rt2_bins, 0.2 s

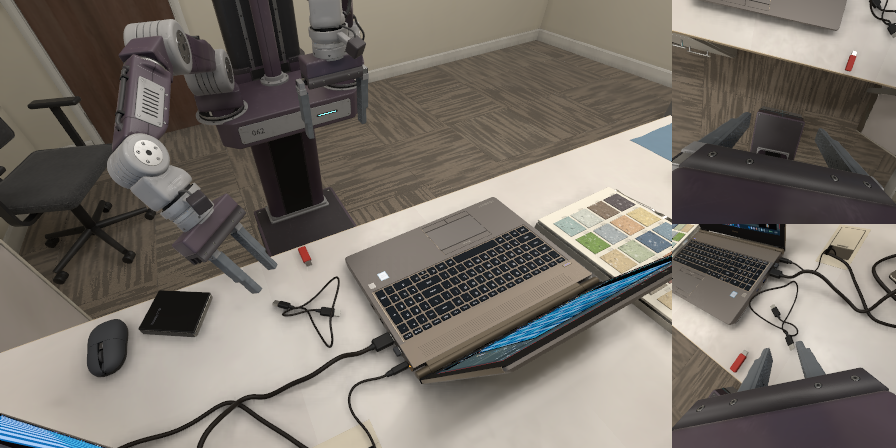R 635 -224 71, 39 42 -82, 69 -72 -4, 42. L 407 24 185, 0 0 -100, 0 -100 0, 110. Camera 1038 -205 555, -67 22 -71, 38 92 -8

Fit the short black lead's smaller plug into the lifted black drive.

0 143 136 120 132 117 140 158 128 128 128 128 128 128 0
